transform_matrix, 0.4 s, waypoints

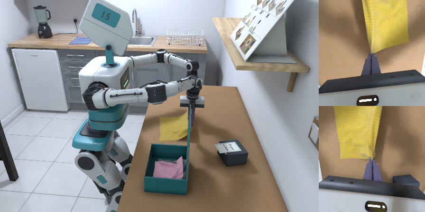R 515 -42 904, 0 0 -100, 100 0 0, 3. L 514 207 904, 0 0 -100, -100 -1 0, 2. Base. Camera 464 -1293 1673, -9 88 -47, 99 10 0
right matrix: -0.004 1.000 -0.003 0.515 1.000 0.004 -0.002 -0.042 -0.002 -0.003 -1.000 0.904; gripper: 0.003
left matrix: 0.005 -1.000 -0.002 0.514 -1.000 -0.005 -0.002 0.207 0.002 0.002 -1.000 0.904; gripper: 0.002
base: 0.000 0.000 0.000

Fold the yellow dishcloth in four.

right matrix: -0.020 1.000 -0.005 0.516 1.000 0.020 -0.005 -0.046 -0.004 -0.005 -1.000 0.906; gripper: 0.000
left matrix: 0.005 -1.000 -0.003 0.502 -1.000 -0.005 -0.003 0.203 0.003 0.003 -1.000 0.907; gripper: 0.000
